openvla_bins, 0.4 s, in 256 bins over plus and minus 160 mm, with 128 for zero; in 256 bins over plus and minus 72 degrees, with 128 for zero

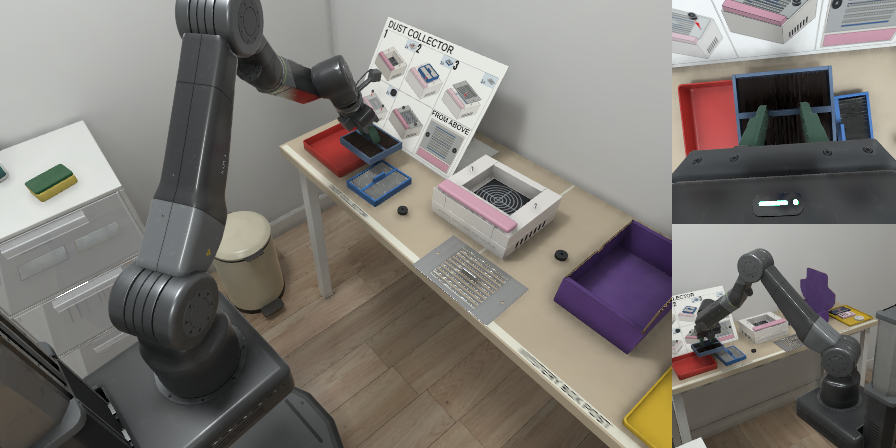R 89 -235 1160, 42 42 80, 58 55 -60, 39. Camera 765, -7 -69 -72

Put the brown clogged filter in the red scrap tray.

89 112 153 128 129 129 0
